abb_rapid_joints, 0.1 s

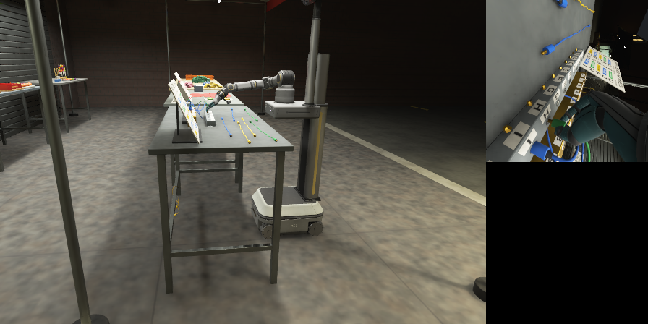R joints 84 99 83 103 -81 29 -86, 577 -102 884, 73 -18 -66, 24 97 0, 3, tips 13 29 104, 14 50 105, 5 38 53. Torso joints 577. Base. Camera 682 2098 1203, -15 -94 -31, -99 16 2
MoveAbsJ [83.5,99.4,82.5,102.9,-81.0,28.6,-85.6], vmax, fine, tool0;
g_MoveTo 2.7;
Set_thumb [13.3,28.8,104.0];
Set_index [13.9,50.4,105.0];
Set_middle [5.2,37.7,52.8];
Set_torso [576.6];
Set_base [0.0,0.0,0.0];

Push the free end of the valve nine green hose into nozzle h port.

MoveAbsJ [83.3,99.9,82.1,102.4,-81.1,28.3,-86.1], vmax, fine, tool0;
g_MoveTo 0.0;
Set_thumb [15.3,39.8,100.5];
Set_index [14.9,39.4,100.5];
Set_middle [5.2,37.9,52.9];
Set_base [0.0,0.1,0.0];
